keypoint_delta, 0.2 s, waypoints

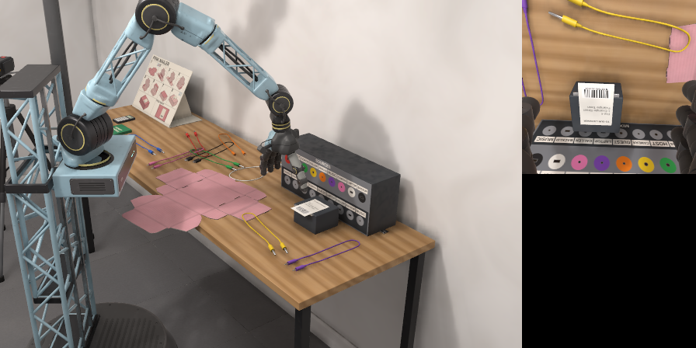R 85 897 1922, 10 99 8, -59 -1 81, 152, tips 0 -90 176, 30 88 178, 0 88 178, -30 88 178. Base. Camera 1112, 0 42 91, 100 0 0

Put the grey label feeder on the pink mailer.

R539534517507498503509500505t500500500i500500500m500500500r500500500 B500500500
